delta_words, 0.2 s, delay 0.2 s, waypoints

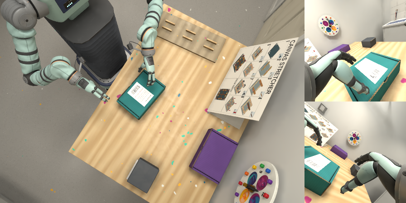R -221 874 204, 49 84 -24, 60 -52 -60, 78, tips 13 -6 105, 18 85 106, 3 84 106. L -34 923 294, -33 85 -41, -54 19 82, 77, tips 10 9 103, 18 -82 106, 3 -81 105. Base. Camera 1902, 1 98 19, 100 -1 0

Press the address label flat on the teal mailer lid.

R right 1 tipaway 0 open 1t500500500i500500500m500500500 L right 44 up 38 away 66 tipaway 4 tipleft 3 open 2t503498501i500497500m500496500 B500500500
